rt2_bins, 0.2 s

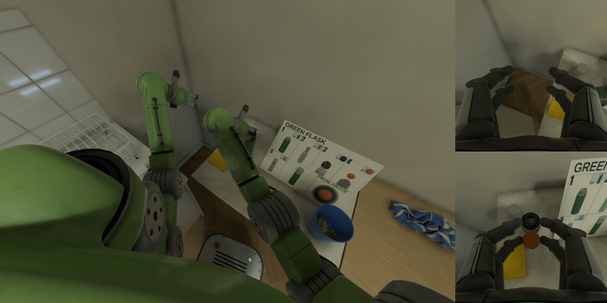R 585 114 263, 66 -26 -70, -37 -93 0, 27, tips 19 -22 146, 18 21 147, -18 22 147, -18 -22 147. L 602 412 332, 70 5 -71, 7 -100 0, 56, tips 19 36 147, 18 -36 147, -18 -36 146, -18 36 147. Base. Camera 100 27 780, 54 20 -82, 35 -94 0

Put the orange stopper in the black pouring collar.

0 130 127 128 128 128 128 200 128 128 128 128 128 128 128 128 127 128 128 128 128 128 128 128 128 128 142 128 128 128 128 128 128 128 128 128 128 128 128 128 128 128
